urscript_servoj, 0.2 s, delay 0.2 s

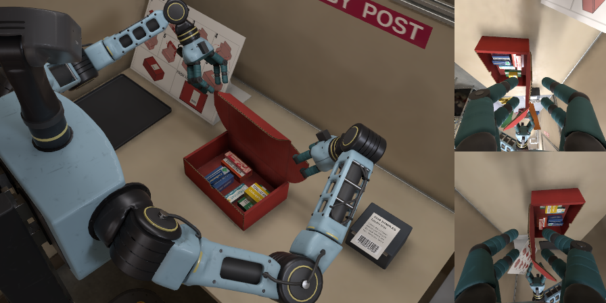R joints 48 39 -31 83 85 -92 -149, 552 -186 1030, 8 60 -80, -100 9 -3, 35, tips 18 -26 131, 19 26 131, -19 26 131, -19 -26 131. L joints 49 37 -31 82 84 -92 -149, 555 175 1029, 7 -60 -80, 100 7 3, 35, tips 19 25 131, 19 -26 131, -19 -26 131, -19 26 131. Torso joints 754. Base. Camera -88 -618 1919, 43 49 -76, 75 -66 0
servoj([0.8430, 0.6778, -0.5360, 1.4529, 1.4832, -1.5976, -2.5985]) # right
rq_move(174) # right
set_thumb([0.018, -0.026, 0.131]) # right
set_index([0.019, 0.026, 0.131]) # right
set_middle([-0.019, 0.026, 0.131]) # right
set_ring([-0.019, -0.026, 0.131]) # right
servoj([0.8602, 0.6399, -0.5430, 1.4265, 1.4639, -1.6086, -2.6085]) # left
rq_move(175) # left
set_thumb([0.019, 0.025, 0.131]) # left
set_index([0.019, -0.026, 0.131]) # left
set_middle([-0.019, -0.026, 0.131]) # left
set_ring([-0.019, 0.026, 0.131]) # left
set_torso([0.754])
set_base([0.000, 0.000, 0.0000])

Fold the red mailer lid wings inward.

servoj([0.7988, 0.6305, -0.5738, 1.4505, 1.4284, -1.5209, -2.5858]) # right
rq_move(204) # right
set_thumb([0.018, -0.021, 0.132]) # right
set_index([0.019, 0.019, 0.132]) # right
set_middle([-0.019, 0.019, 0.131]) # right
set_ring([-0.019, -0.021, 0.131]) # right
servoj([0.8278, 0.5845, -0.5842, 1.3963, 1.4153, -1.5425, -2.6214]) # left
rq_move(207) # left
set_thumb([0.019, 0.019, 0.131]) # left
set_index([0.019, -0.019, 0.131]) # left
set_middle([-0.019, -0.019, 0.131]) # left
set_ring([-0.019, 0.019, 0.131]) # left
set_base([0.000, 0.000, -0.0001])
